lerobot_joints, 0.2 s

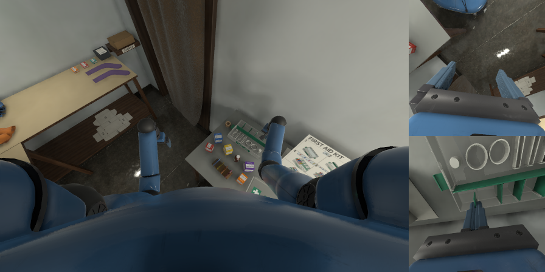R joints 26 19 67 -3 -77 18, 528 -450 87, 12 -12 -99, 69 72 0, 2. L joints 5 0 112 0 -110 -5, 435 247 196, 4 1 -100, 0 100 1, 94. Torso joints 831. Base. Camera 95 -2 938, 47 -1 -88, -3 -100 0
{"right_j1.pos": 26.4, "right_j2.pos": 19.2, "right_j3.pos": 67.0, "right_j4.pos": -2.9, "right_j5.pos": -76.7, "right_j6.pos": 17.7, "right_grip.pos": 2, "left_j1.pos": 4.8, "left_j2.pos": 0.4, "left_j3.pos": 111.8, "left_j4.pos": -0.2, "left_j5.pos": -110.0, "left_j6.pos": -4.9, "left_grip.pos": 100, "t1.pos": 831.3, "forward.pos": 0.0, "left.pos": 0.0, "turn_left.pos": 0.0}

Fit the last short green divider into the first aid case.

{"right_j1.pos": 26.3, "right_j2.pos": 19.6, "right_j3.pos": 65.4, "right_j4.pos": -3.1, "right_j5.pos": -76.1, "right_j6.pos": 17.9, "right_grip.pos": 0, "left_j1.pos": 4.8, "left_j2.pos": 0.4, "left_j3.pos": 111.8, "left_j4.pos": -0.2, "left_j5.pos": -110.0, "left_j6.pos": -4.9, "left_grip.pos": 100, "t1.pos": 831.3, "forward.pos": 0.0, "left.pos": 0.1, "turn_left.pos": 0.0}
